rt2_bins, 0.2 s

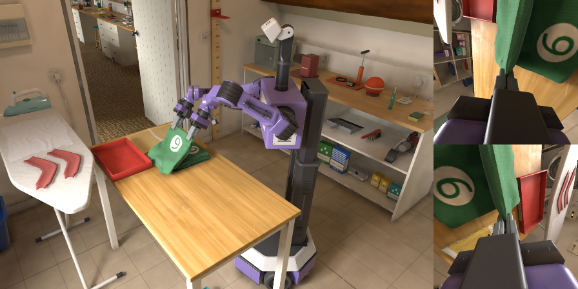R 587 -57 958, 49 36 -79, 64 47 61, 8. L 497 64 958, 48 36 -80, -63 -48 -61, 7. Base. Camera 365 1509 1763, 0 -86 -50, -100 0 0

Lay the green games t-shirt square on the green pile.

0 121 123 120 130 124 129 235 120 122 119 131 125 128 255 128 128 128
